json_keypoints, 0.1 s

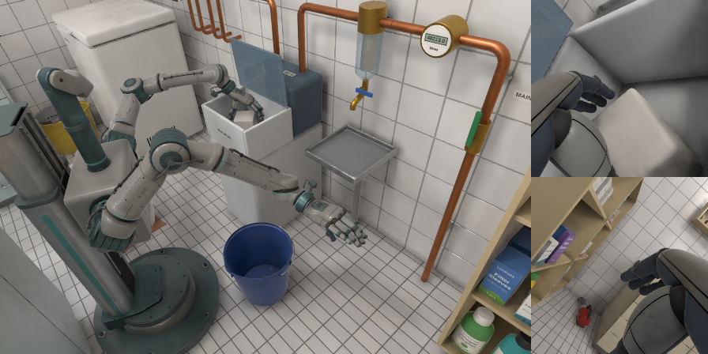R 676 -375 606, 32 -51 -80, 43 -67 60, 93, tips 15 -10 122, 21 103 119, 4 105 123, -13 105 119, -28 102 98. L 560 349 605, -2 -3 -100, -90 45 1, 93, tips 15 19 117, 21 -111 114, 4 -114 118, -12 -113 115, -28 -109 93. Camera 371 -911 1366, 14 74 -65, 96 -27 -10
{"right": {"points": [638.2, -313.5, 701.3, 652.0, -337.3, 571.5, 700.9, -413.0, 639.9], "thumb": [14.9, -9.7, 122.0], "index": [21.3, 103.4, 119.1], "middle": [4.0, 105.1, 122.9], "ring": [-12.5, 105.4, 119.5], "little": [-28.4, 101.5, 98.4]}, "left": {"points": [562.9, 352.3, 725.1, 509.6, 374.3, 605.6, 610.8, 323.9, 604.7], "thumb": [15.2, 18.6, 117.4], "index": [21.4, -111.3, 114.4], "middle": [3.9, -113.6, 118.4], "ring": [-12.4, -113.3, 115.0], "little": [-28.2, -108.7, 93.4]}}

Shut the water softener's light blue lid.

{"right": {"points": [638.3, -313.5, 701.4, 652.1, -337.3, 571.6, 700.9, -413.0, 640.0]}, "left": {"points": [561.8, 353.3, 727.1, 508.5, 375.2, 607.6, 609.8, 324.8, 606.7], "thumb": [15.0, 18.4, 117.4], "index": [21.4, -111.4, 114.4], "middle": [3.9, -113.6, 118.3], "ring": [-12.4, -113.5, 114.9], "little": [-28.0, -108.3, 93.8]}}
